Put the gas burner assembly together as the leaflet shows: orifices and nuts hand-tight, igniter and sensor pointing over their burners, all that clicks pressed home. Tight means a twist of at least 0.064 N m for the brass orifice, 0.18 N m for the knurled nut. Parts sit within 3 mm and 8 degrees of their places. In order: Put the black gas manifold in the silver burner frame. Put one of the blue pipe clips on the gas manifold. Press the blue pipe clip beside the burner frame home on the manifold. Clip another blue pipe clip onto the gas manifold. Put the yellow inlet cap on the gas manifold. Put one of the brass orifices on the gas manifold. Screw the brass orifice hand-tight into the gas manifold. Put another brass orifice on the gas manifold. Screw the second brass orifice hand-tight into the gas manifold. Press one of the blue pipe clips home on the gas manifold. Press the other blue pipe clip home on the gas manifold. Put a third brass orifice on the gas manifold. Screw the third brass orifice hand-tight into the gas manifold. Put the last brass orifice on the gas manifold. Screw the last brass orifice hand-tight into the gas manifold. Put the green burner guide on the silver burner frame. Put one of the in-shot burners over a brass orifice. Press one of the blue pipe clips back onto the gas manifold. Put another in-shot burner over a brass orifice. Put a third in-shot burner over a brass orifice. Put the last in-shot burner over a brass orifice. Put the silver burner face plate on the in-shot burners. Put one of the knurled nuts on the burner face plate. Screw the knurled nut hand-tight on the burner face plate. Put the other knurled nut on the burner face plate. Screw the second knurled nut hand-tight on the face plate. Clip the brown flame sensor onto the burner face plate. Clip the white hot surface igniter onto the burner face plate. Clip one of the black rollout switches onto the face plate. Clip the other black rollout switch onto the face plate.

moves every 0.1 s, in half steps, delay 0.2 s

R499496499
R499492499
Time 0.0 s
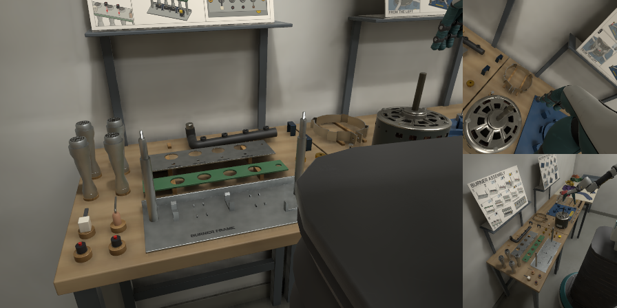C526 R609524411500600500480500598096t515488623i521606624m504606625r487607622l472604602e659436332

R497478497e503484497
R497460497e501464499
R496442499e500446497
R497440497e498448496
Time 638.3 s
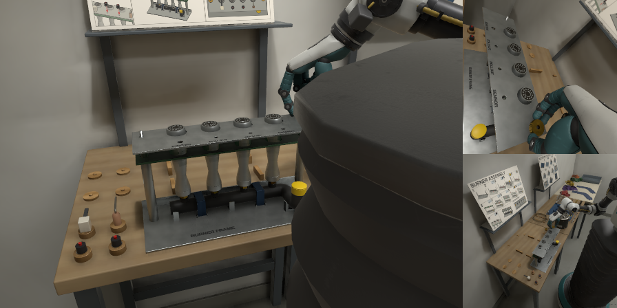C526 R533549396501600501410500544021t516530623i523566624m506566624r490540565l479539558e621520346

Rt501512497i500496500m500495499r500500497
Rt503526490i499490497m500489496r500500497l500500498
Rt504535483i498486495m500484493l500500498
Rr500500497l500501498
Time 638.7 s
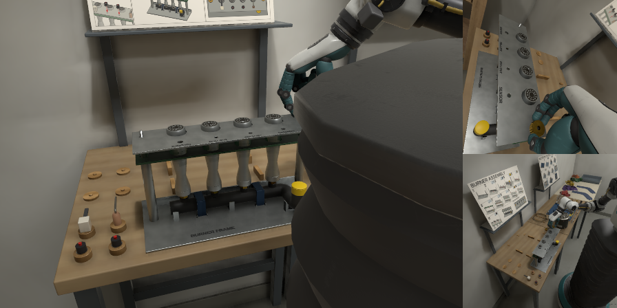C526 R533548396500600500405500531019t515530623i523563624m506564624r490540562l479539555e623517349

Rt504536483i498484495m500481492l500501498
Ri498484494r500501498
Rl500501499
Rr499501499l500501499
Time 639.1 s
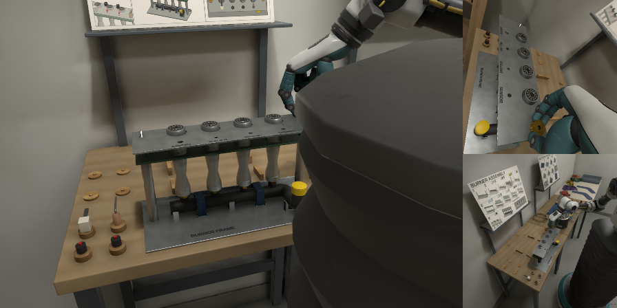C526 R533548396500600500405500531016t517532623i523562624m506564624r491540558l479540553e623517349

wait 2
R496498499500508500500t501536482i497486495r500501499l500501499
R496498499500520500500
R496498499500528500500
R494498500500530500500r500502499
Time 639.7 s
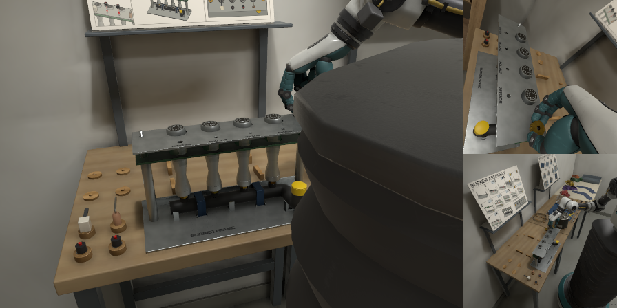C526 R533548396500600500405500533016t518532623i524561624m507564624r490541557l478541551e623517349

R496498502500532500500
R496498502500532500500
R496498502501524499500
Rt507536482i498488495m497480490
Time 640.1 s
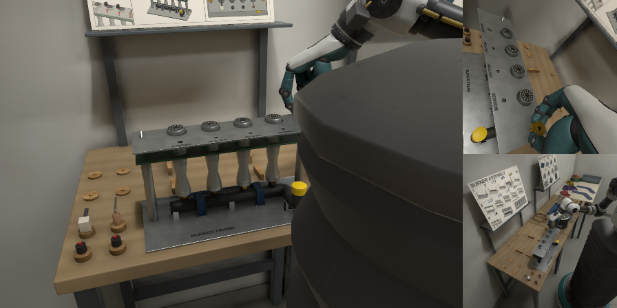C526 R533548396499600500413499550016t515531623i523560624m508564625r490543556l478542551e617524341

R497498503
hold
hold
R499498504499512499500
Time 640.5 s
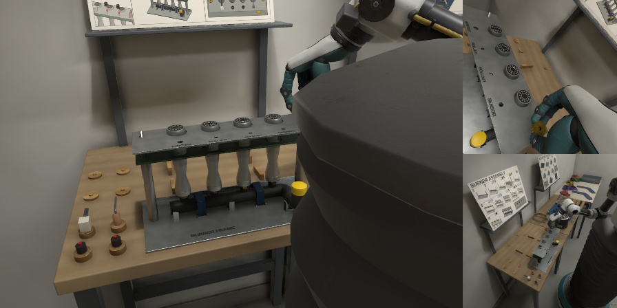C526 R533548395500600500419499558015t513532623i524559624m506565625r490543556l478542551e613527337

R499498504499524499500
R497498503500532500500
R497498503501532499500
R497498503501522499500t510536482
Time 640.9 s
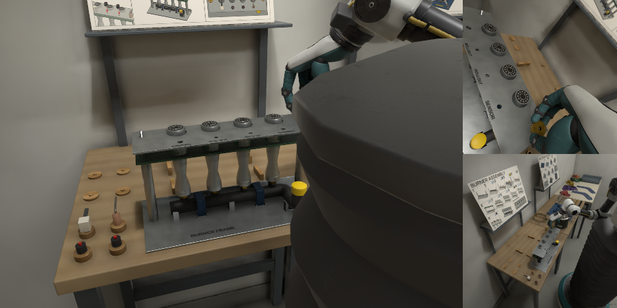C526 R533548395500600499422500563015t513532623i524559624m504565625r490543556l478542551e610529335

hold
Rm501479489
hold
hold
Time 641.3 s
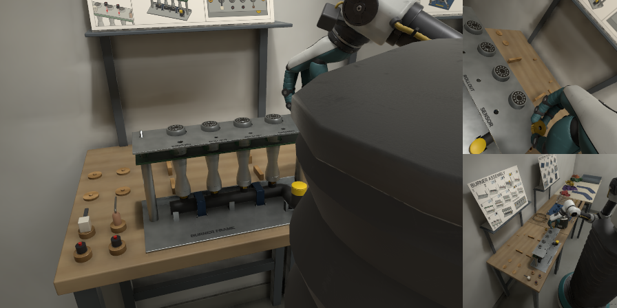C526 R533548395500600500432500573014t511532623i524559624m504565625r490543556l478542551e603532329

R497498500500500500500
Rt512536482i497488495m504480490
hold
hold
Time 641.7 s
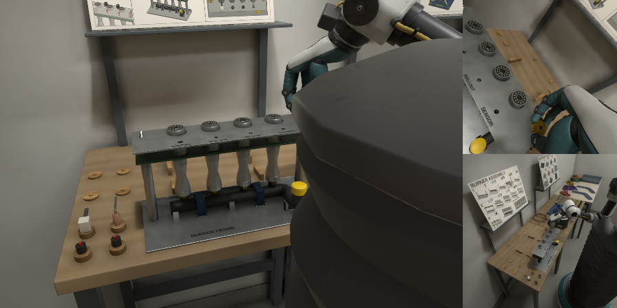C526 R533548395500600500432500573013t512533623i524559624m501564624r490543556l478542551e603532329

hold
hold
R496498499500500500500t512536482i496486494
hold
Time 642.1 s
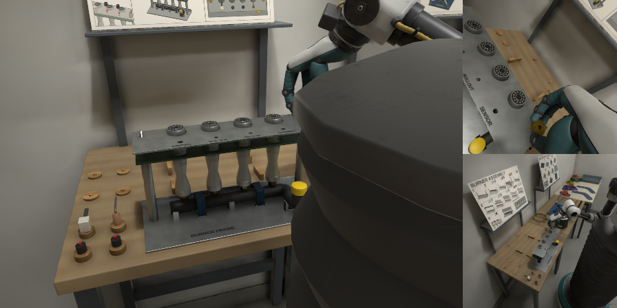C526 R533548396500600500432500573015t513532623i525560624m506565625r490543556l478542551e603532329

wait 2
Rt510533485i496487495m499480491
Rt505516495i498494498m500491496
Rt500499500i500501500m500501500
Rt500498500i500503500m500502500
Rt500496500i500505500m500504500
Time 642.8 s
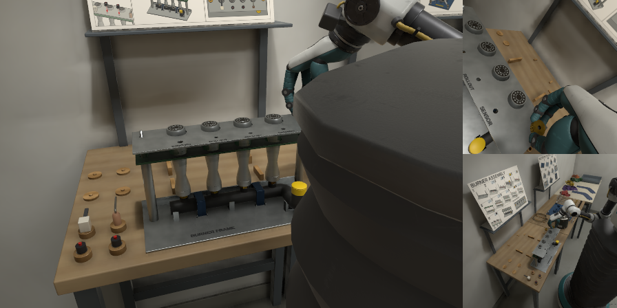C526 R533548396499600500431500573016t514532623i525560624m506565625r490543556l478542551e603532329

Rt501492500i500509501m500507500r500499502l500499501
R499498499t501491500i499508501m500507500r500498506l501498505
Rt501495501m500501500r500498504l500498504
Rr500497504l501498504
